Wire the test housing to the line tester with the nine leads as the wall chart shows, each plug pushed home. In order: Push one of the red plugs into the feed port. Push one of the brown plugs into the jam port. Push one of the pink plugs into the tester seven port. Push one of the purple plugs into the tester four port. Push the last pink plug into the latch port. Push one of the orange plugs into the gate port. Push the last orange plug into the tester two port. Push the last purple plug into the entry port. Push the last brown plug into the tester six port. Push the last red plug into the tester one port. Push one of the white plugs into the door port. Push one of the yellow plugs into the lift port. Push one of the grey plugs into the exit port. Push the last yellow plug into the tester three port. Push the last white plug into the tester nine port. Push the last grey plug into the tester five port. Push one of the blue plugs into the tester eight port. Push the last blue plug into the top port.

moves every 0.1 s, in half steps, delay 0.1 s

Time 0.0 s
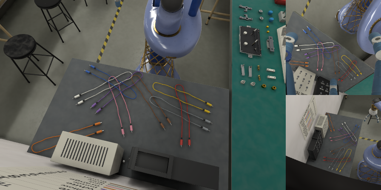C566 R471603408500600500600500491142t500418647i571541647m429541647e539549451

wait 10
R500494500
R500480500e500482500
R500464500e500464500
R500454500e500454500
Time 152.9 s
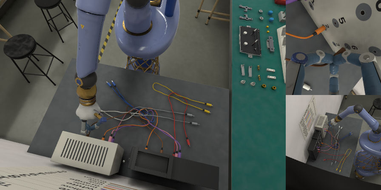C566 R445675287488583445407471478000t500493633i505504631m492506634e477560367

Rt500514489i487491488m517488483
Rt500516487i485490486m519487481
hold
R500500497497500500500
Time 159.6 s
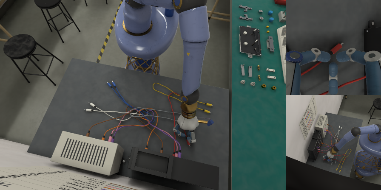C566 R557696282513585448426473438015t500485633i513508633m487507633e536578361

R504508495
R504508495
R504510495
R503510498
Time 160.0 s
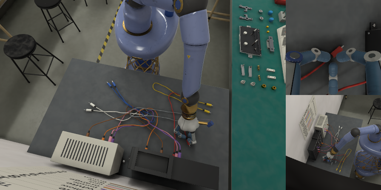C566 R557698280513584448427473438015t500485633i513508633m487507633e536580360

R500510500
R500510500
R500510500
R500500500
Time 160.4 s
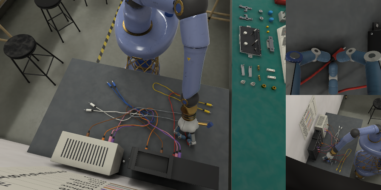C566 R558700280513584448427473438014t500485633i513508633m487507633e537582360

hold
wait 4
Rt500501500
R500502500t500505500i496498500m504498500
R500504500
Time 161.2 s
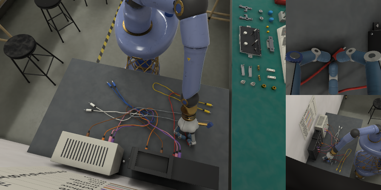C566 R558700280513584448427473438014t500485633i513508633m487508632e537582360

R500504500t500505500i498499500m504497500
Rt500505500i501500500m504497500
R498506501t500505500i501500500m500499500
Rt500502498i497498498m503498498
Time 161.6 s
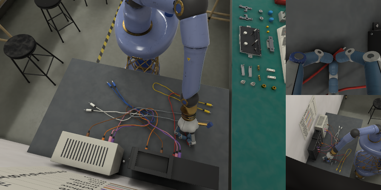C566 R558700280513584448427473438007t500491633i512507633m491506633e537582360

R500500500t500503497i493496497m506496496
R500492500t500504496i492495496m507495495
R500484500t500505496i492496496
R500480500503500500500t500504497i496498499m506496496
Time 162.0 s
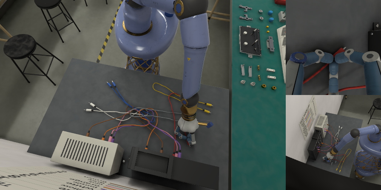C566 R558700280513584448427473438004t500491633i509505631m491506633e537582360

R500486500t500504497
hold
Ri498499499
hold
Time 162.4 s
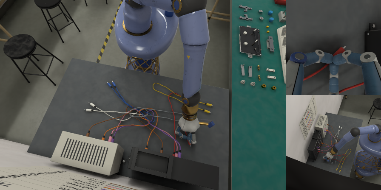C566 R558697280513585449427473437002t500491633i506504630m492506633e535580360

R500496500t500506496i497498498m507494494
R500482500t500509494i493496495m511492491
R500464500t500510493i492495494m513491489
R500448500i491495494
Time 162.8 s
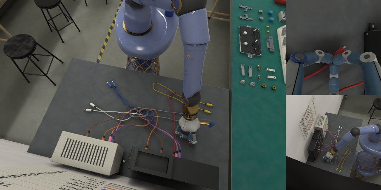C566 R558696280513585449427473437001t500492633i506504630m492506633e535579360

R500436500t500511492i491494493m514490488
R500430500i490494492m514490487
R499432498m515490487
R497432500
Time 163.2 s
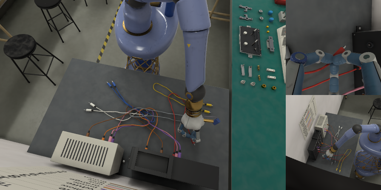C566 R558683280513585449427473437001t500492633i505504630m492507633e531570364

R495434504501502502500i491494493m514490488
R484444512501506504500
R471454521501508509500
R455464533502512513500t500512491i490494492m515489487
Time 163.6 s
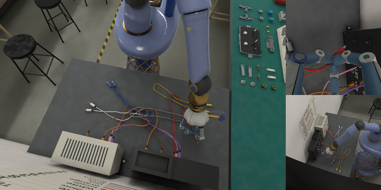C566 R556669281511585448426473439001t500492633i505504630m492507633e527562370

R439474539500516517500t500513490i489493490m516489485
R425486543501520522500t500514489i487492489m518488483
R411494545500524524500t500515488i486491488m519487482
R402496539497526527500e541498542
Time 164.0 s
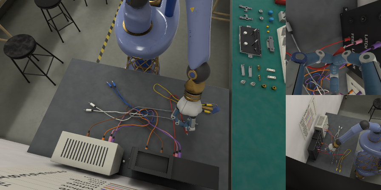C566 R543663290496586449423464447000t500492633i505504630m492507634e531555380

R401498530497526530500
R396498517497524530500
R393498506496524528500i486491487
R395500495494524529500
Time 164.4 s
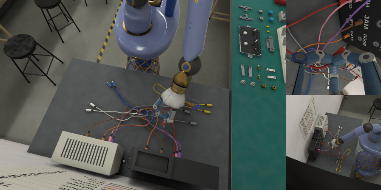C566 R521662296471582450423449461000t500492633i505504630m493506634e539556387

R399504487493522528500
R407512481493518525500
R417524479494514519500
R431538476496510515500
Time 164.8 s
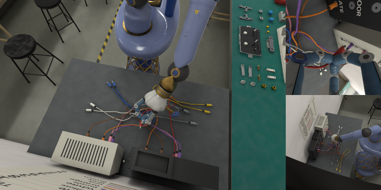C566 R499663295449572453429434475000t500492633i505504630m493506634e547565383

R441550476497506510500
R452560478498502507500
R460568479
R466568480
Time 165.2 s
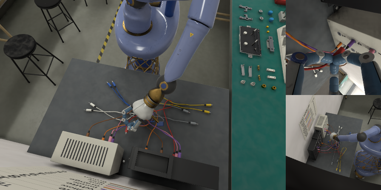C566 R486673290441567455433428480000t500492633i505504630m493506634e551579374

R464562482499500498500
R462548485
R460536489
R464524492t500514489i488492489m517488483
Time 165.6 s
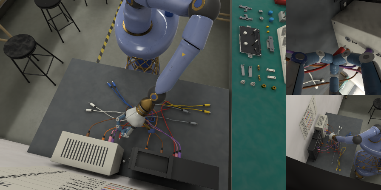C566 R478686286441567455433428481000t500492633i505504630m493506634e550591365

R471516494t500512491i491494492m514490487
R483508497
hold
hold
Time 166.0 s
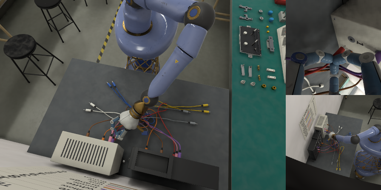C566 R473690284441567455433428481000t500492633i505504630m493507634e548595361

R502496489502500499500
R503494478504498499500
R502496479
R501498487
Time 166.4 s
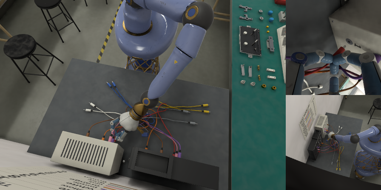C566 R473689282441568456433429479000t500492633i505504630m493506634e545593360

R499498491
R499498491
R499500491
R497500492
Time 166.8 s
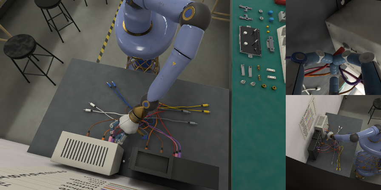C566 R473689280441568456433429479000t500492633i505504630m492506634e544593359

Rt500513490i489493490m516489485
Rt500514489i487492489m517488483
Rt500515488i486491487m519487481
hold
R498502497497500500500
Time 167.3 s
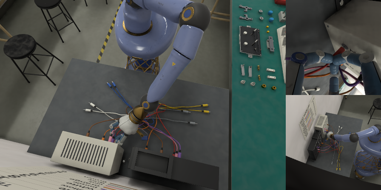C566 R473689279441568456433429479000t500492633i505504630m492506634e543593358

R498502497490492503500
R496502498482484506500
R498500497478480507500
R496498495478480507500e562604537
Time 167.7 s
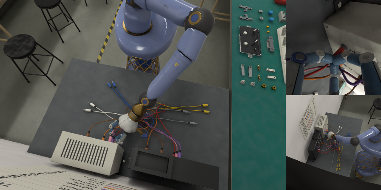C566 R472689279444562445436425481000t500492633i505504630m492506634e549600361

R499496491484486505500
R498496487
R497498485
R495502484
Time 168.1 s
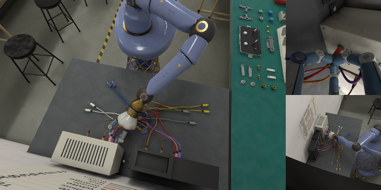C566 R472688278447555436440422483000t500492633i505503630m492506634e558614366

hold
hold
hold
R499500491t500513490i488493490m517489484
R499500496t500503495i498499496m506495492
